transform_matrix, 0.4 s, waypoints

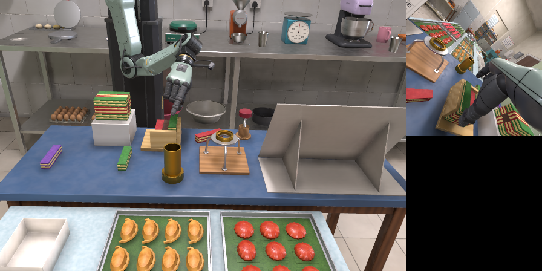R 452 315 130, 29 -18 -94, 96 2 29, 82, tips 19 -13 147, 19 125 148, 8 53 89, -13 48 79. Base. Camera 1510 513 602, -88 -8 -47, -11 99 3
matrix: 0.036 0.956 0.290 0.452 0.983 0.018 -0.180 0.315 -0.178 0.292 -0.940 0.130; gripper: 0.082; thumb: 0.019 -0.013 0.147; index: 0.019 0.125 0.148; middle: 0.008 0.053 0.089; ring: -0.013 0.048 0.079
base: 0.000 0.000 0.000

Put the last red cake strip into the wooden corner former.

matrix: 0.181 0.893 0.412 0.441 0.945 -0.273 0.178 0.345 0.272 0.357 -0.894 0.129; thumb: 0.019 -0.013 0.148; index: 0.020 0.124 0.149; middle: 0.008 0.053 0.090; ring: -0.013 0.049 0.079
